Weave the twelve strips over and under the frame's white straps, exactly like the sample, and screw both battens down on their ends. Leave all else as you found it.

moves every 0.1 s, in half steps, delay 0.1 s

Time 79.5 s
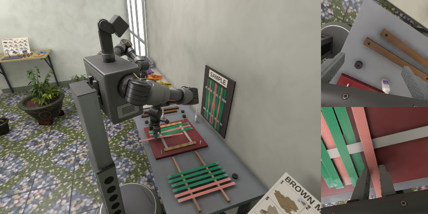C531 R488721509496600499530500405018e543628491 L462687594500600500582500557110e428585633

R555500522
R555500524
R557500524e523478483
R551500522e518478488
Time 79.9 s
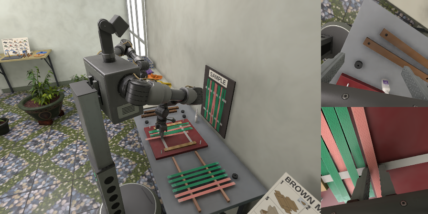C531 R499722513495600498530500405018e548625486 L462687594500600500582500557110e428585633

R544502516502500498500
R533506513
R521506509501500496500
R510504503
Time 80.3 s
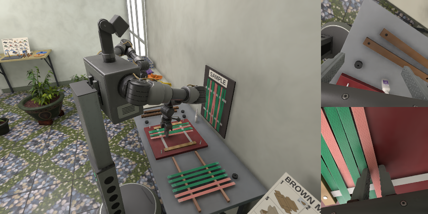C531 R508722517496600499530500405018e551622484 L462687594500600500582500557110e428585633

R504502501500500498510
R500500500500500500503
hold
R500500500500500500497
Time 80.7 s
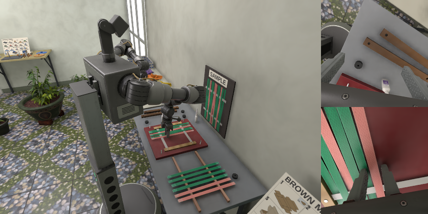C531 R508723517497600499530500405021e551622484 L462687594500600500582500557110e428585633

hold
hold
R498500500500500500497
hold
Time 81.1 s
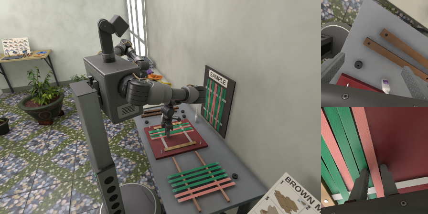C531 R509723517497600499530500405024e551622484 L462687594500600500582500557110e428585633

hold
hold
R503486494
R508474487
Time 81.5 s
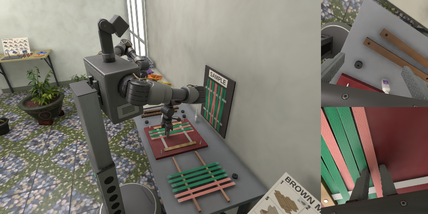C531 R508723517497600499530500405021e550622484 L462687594500600500582500557110e428585633

R519468466
R533470440
R551480412
R562494392
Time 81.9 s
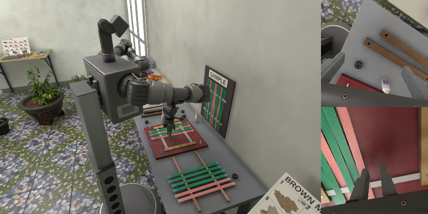C531 R513716509497600499530500405021e556618478 L462687595500600500582500557110e428585633

R568502378500500498500e550484374
R570504377e544480361
R570504377e534480349
R568504378e520480345
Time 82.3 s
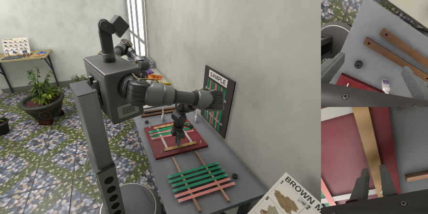C531 R527716484498600499530500405021e566614453 L462687594500600500582500557110e428585633

R568504378e502492333
R570504377e487492326
R570504375500500498500e475480337
R570504375e466470354
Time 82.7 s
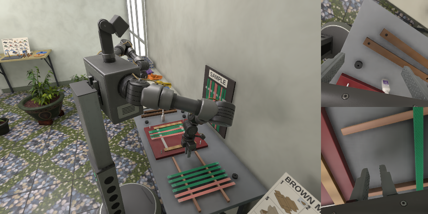C531 R541717459498600499530500405021e567612419 L462687594500600500582500557110e428585633

R568504378e460470373
R568504380e451476380
R570502379500500498500e443482389
R568504378
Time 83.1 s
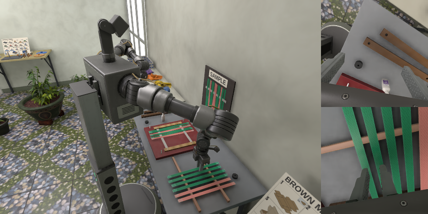C531 R555718433499600500530500405021e558606391 L462687594500600500582500557110e428585633

R565506384
R559508395
R545508424
R529506454500500498500
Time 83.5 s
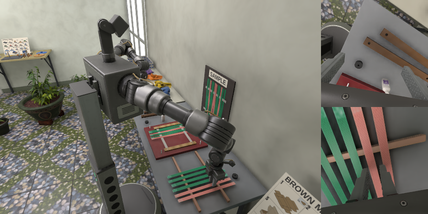C531 R568720410499600500530500405021e548603376 L462687594500600500582500557110e428585633

R513504480
hold
hold
hold
hold
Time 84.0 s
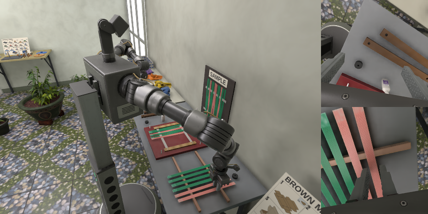C531 R570720406500600500530500405021e547603374 L462687594500600500582500557110e428585633

R500508502
R502518502
R502522502
R502520502
R500514502
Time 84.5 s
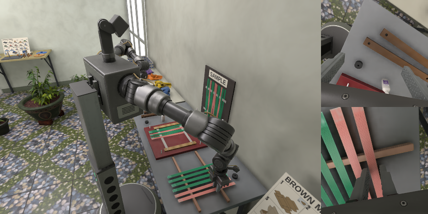C531 R571723406500600500530500405021e548605375 L462687594500600500582500557110e428585633

hold
hold
R500498500500500500497
R500498500500500500496
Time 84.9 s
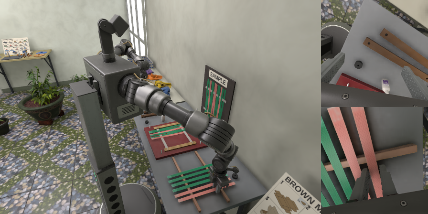C531 R571725406500600500530500405021e548606376 L462687594500600500582500557110e428585633

hold
hold
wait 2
R500486502
R499474508
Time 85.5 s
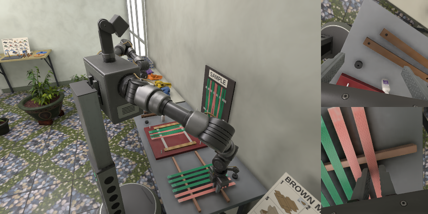C531 R571725406500600500530500405018e548606376 L462687594500600500582500557110e428585633

R498462528
R492460553
R489462587e529492537
R487470615
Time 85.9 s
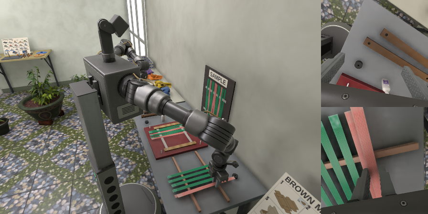C531 R570718412500600500530500405018e548603376 L462687594500600500582500557110e428585633

R486480629
R484490637
R482494637
R482494637e547514620
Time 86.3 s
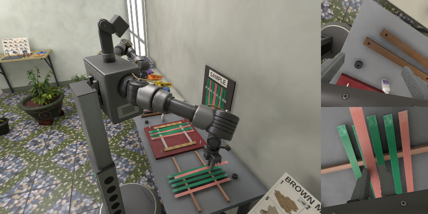C531 R567714441500600500530500405018e561606397 L462687594500600500582500557110e428585633

R482494637
R484494637
R484494637
R484494637
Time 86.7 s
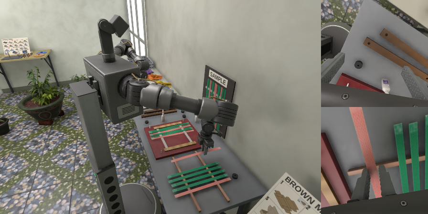C531 R565713466500600500530500405018e567608416 L462687594500600500582500557110e428585633

R484496637
R482500637e493510630
R482510637e483514633
R485518633e473516632
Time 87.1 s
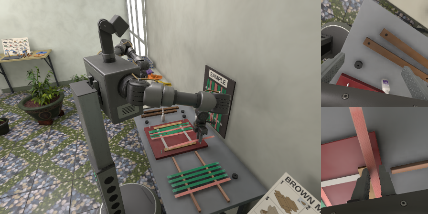C531 R561712494500600500530500405018e568611443 L462687594500600500582500557110e428585633

R484526623
R486524609
R491520579
R495512550
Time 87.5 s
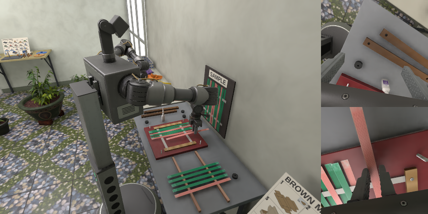C531 R559717520500600500530500405018e561615468 L462687595500600500582500557110e428585633

R499506520
hold
hold
hold
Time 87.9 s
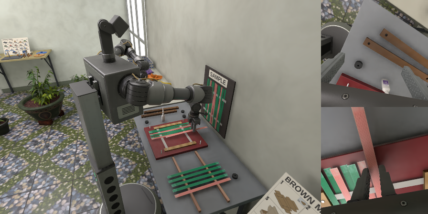C531 R558718526500600500530500405018e558617475 L462687594500600500582500557110e428585633

R498508500503500496500
R492514499503500492500
R477516493501500492500
R463510489501500494500
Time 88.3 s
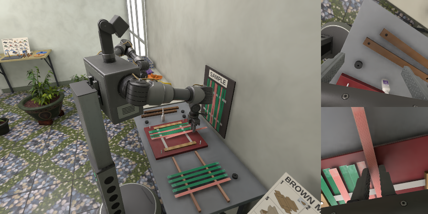C531 R557720526502600501530500405018e558618474 L462687594500600500582500557110e428585633

R449506487
R441502486
R437500485
R439500485
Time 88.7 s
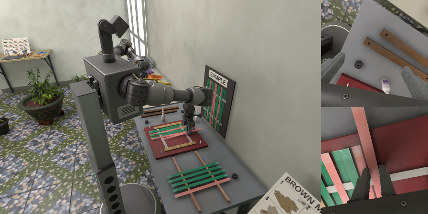C531 R548721524505600501530500405018e558620473 L462687594500600500582500557110e428585633

R445502488
R455504490500500502500
R467506493
R477506495499500504500
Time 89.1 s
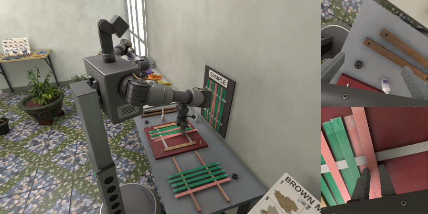C531 R537722521505600502530500405018e557622473 L462687594500600500582500557110e428585633

hold
R496502497500500502503
hold
hold
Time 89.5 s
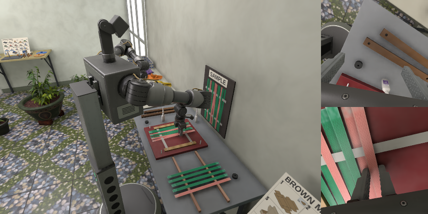C531 R534723521503600501530500405021e556624473 L462687594500600500582500557110e428585633

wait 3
R501488496
R500476486
R500468460
R500470429e530474448
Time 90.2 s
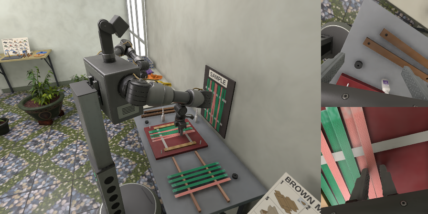C531 R534720520503600501530500405021e557622472 L462687595500600500582500557110e428585633

R503480395
R502494373498500502500
R502504361
R502508357
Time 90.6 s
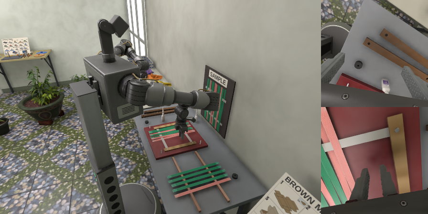C531 R534716497503600501530500405021e565619450 L462687594500600500582500557110e428585633

R502508357500500502500
R502506357
R500506359500500502500e489488351
R500508357e475482349
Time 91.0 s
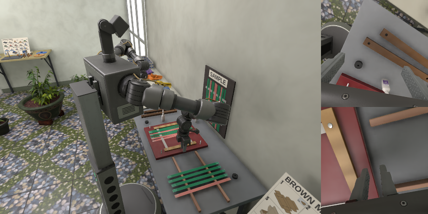C531 R534717471502600501530500405021e566619427 L462687594500600500582500557110e428585633

R501508365498500502500
R501510379
R503510411500500502500
R502508442
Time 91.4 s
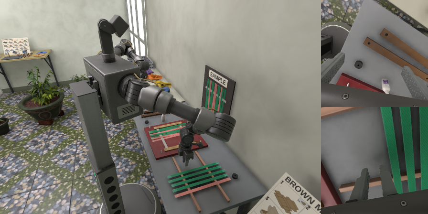C531 R534719443501600500530500405021e559615398 L462687594500600500582500557110e428585633

R502504474
hold
R500500500
hold
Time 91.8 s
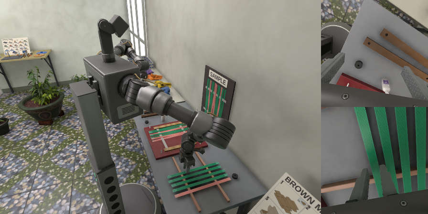C531 R534720435500600500530500405021e555614389 L462687594500600500582500557110e428585633

hold
R500508500
R500518500
R502522500
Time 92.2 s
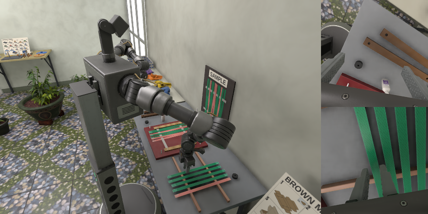C531 R534721435500600500530500405021e555614389 L462687594500600500582500557110e428585633

R502522500
hold
R500506500
R500500500
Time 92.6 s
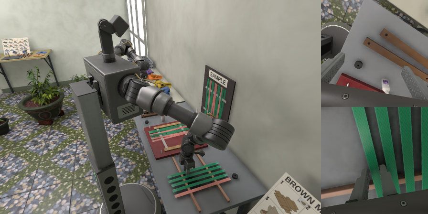C531 R534725435500600500530500405021e555616390 L462687594500600500582500557110e428585633

R498500500500498500497
hold
R500500500500500500500
R500500500500500500497
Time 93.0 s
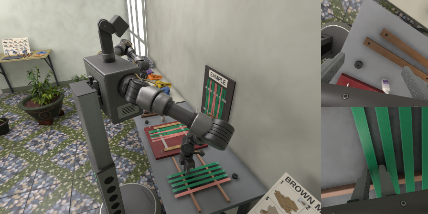C531 R534725435500600500531500405018e555616390 L462687594500600500582500557110e428585633

hold
hold
R500500500500500500496
R500500500500500500509
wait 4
R500486502
R495472507
R482462524
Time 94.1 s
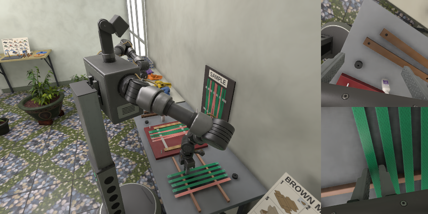C531 R534723436500600500531500405018e555616390 L462687594500600500582500557110e428585633

R465460546
R445462573e544514605
R432468595500502500500
R422474608
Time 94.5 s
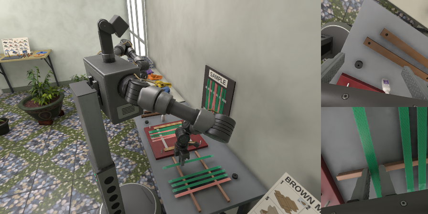C531 R526716446500600501531500405018e560616399 L462687594500600500582500557110e428585633

R417482613
R417488613
R415496613e466508738
R413504611e444498722
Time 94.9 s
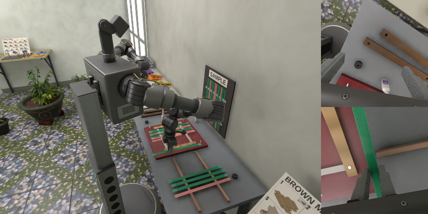C531 R508712473500600500530500405018e563624454 L462687594500600500582500557110e428585633

R416514609e429504682
R423524600
R433528589
R450524564
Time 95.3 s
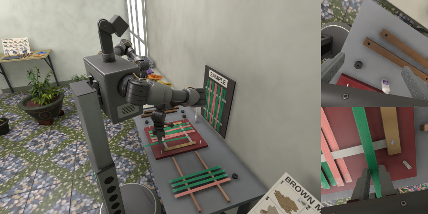C531 R494716492501600500530499405018e552625480 L462687595500600500582500557110e428585633

R470514540
R486506516
R495502505
hold
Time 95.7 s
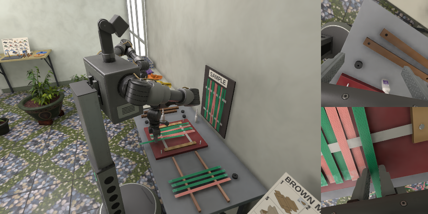C531 R488719499500600500530500405018e544628489 L462687594500600500582500557110e428585633

hold
R504508499497500504500
R510514501497500508500
R523514507497500508500
R536510513499500506500
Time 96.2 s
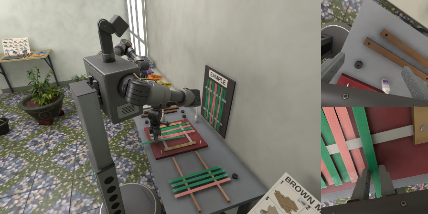C531 R489720500497600499530499405018e547629485 L462687594500600500582500557110e428585633

R550504519
R555500522
R557500524
R555500524
